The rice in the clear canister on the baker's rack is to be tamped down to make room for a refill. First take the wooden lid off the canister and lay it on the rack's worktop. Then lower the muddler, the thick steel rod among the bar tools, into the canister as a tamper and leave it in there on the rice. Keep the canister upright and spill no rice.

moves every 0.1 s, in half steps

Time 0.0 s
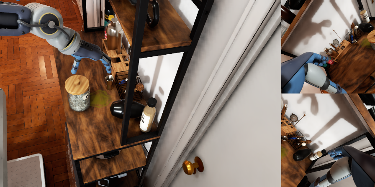C551 R477631376500600500594500534081t513490603i518589604m503590605r489590602e392562316 L408631465500600500406500466081t513510603i518411604m503411605r489410602e366563383

R498498499 L498498499
Lt500501500i500498500
Lt500507497i500492496m500495498r500498499
R497498498 Lt500514493i500486492m500490494r500492496
Lt499517489i500481487m500482488r500488493
Lt500515488i500485489m500486490r500482487
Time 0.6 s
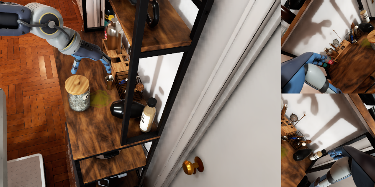C551 R477631376500600500594500534081t513490603i518589604m503590605r489590602e392562316 L408631465500600500406500466081t513522598i518400599m503401600r489403599e366563383

Lt499509492i500490491m500491493
Lt501504496i500495495m500494495
L497498498t500502498r500496497
Rt500501500i500499500m500499500r500499500
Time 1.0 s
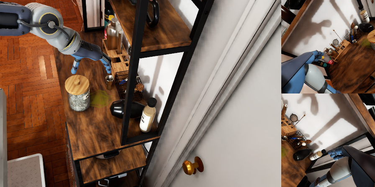C551 R477631376500600500594500534081t513490603i518589604m503590605r489590602e392562316 L408631465500600500406500466081t513531590i518390590m503390592r489390588e366563383

R496502502500498500500t500512501i500488501m500488500r500488500 L502506494497500498500
R492508509500496500500t500511501i500486501 L508518488492498495500
R486516515500494500500t500514501i500487501m500488500r500489500 L516534479483496489500
R483522520501492498500i500495500m500493500r500494500 L524548473475496487500
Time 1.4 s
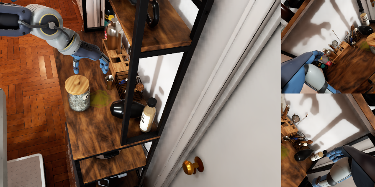C551 R475633378500600500593500536063t513501605i518576605m503578605r489578602e393562316 L410635462504600493406501465081t512531589i518390590m503389591r489389588e367563384

R480528528501488498500t501518500i500492500m500495500r500494500 L530558467471494486500
R477534533500486500500t500504500i500497500m500495500 L532564464467494484500
R473538535500484500500t500511499i500494500m500496500r500496500 L534566462467494481500
R471540538500482500500t502530491i500482497m500487498r500497500 L534566462467494481500
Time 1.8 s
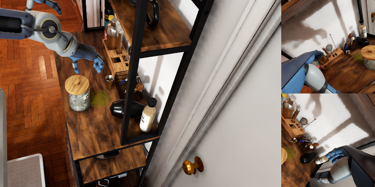C551 R471640385500600500589500545047t513512605i518570606m503572605r490573602e395563318 L418649454516594471408503460081t512531589i518390590m503389591r489389588e369564393

R470540540500482500500t500497500i500500499m500498500 L534566462469494482500
R471542538500484500500i500504500 L534566462467494484500
R473542539500484500500t499480503 L534566462467492484500
R471542541500482500500 L534568462469492482500
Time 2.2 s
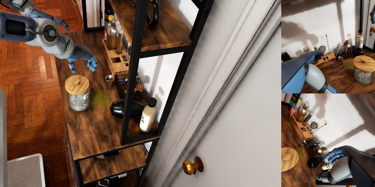C551 R465649394500600500583500556044t513512605i518569605m503569605r490571602e399564323 L426663446529582451411504455081t512531589i518390590m503389591r489389588e373568407

R471542538500484500500m500501500 L534568462469494482500
R471544538500484500500i500501500 L532568464467494484500
R473546535500484500500 L532568464466494483500
R474546533503486499500 L529572466467494481500
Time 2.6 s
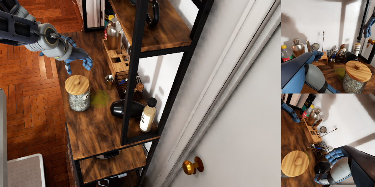C551 R460658401500600499576500565049t513509605i518570605m503570605r490571602e404565329 L433676439539566436413504450081t512531589i518390590m503389591r489389588e379578425

R475544532503488499500 L525576468469494482500
R479544529500490500500 L522580473469494482500
R483540523500492500500 L517580477470494483500
R487532517500494500500 L512576481471494486500e502612582
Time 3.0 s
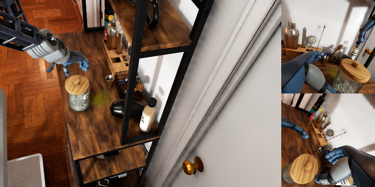C551 R455669409500600500570500572049t513509605i518570605m503570605r490571602e405568338 L440694432551540424416502445081t512531589i518390590m503389591r489389588e383599445

R490524512500496500500 L507562485477494488500e498598563
R492518509 L504546490484496492500
R493510503 L502528494490498496500
hold
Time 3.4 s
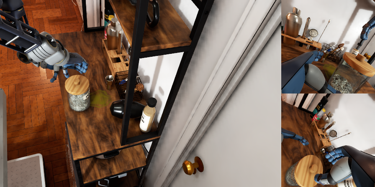C551 R454673411500600500568500573049t513509605i518570605m503570605r490571602e403570344 L441704430555527421418500443081t512531589i518390590m503389591r489389588e383615455

hold
hold
hold
hold
L497496498
